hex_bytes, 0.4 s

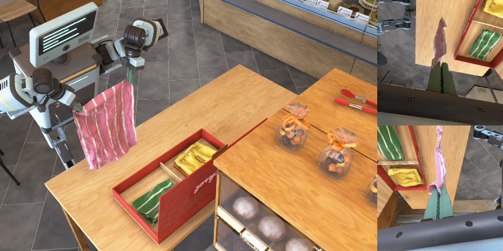R -463 967 1119, 35 88 32, -80 10 60, 2. L -276 968 1297, -20 96 -18, 68 0 -74, 2. Base. Camera 1433, -1 69 72, 100 2 0

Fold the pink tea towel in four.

80695389C800800800FFF82D6B38A7800800800FF1800800800
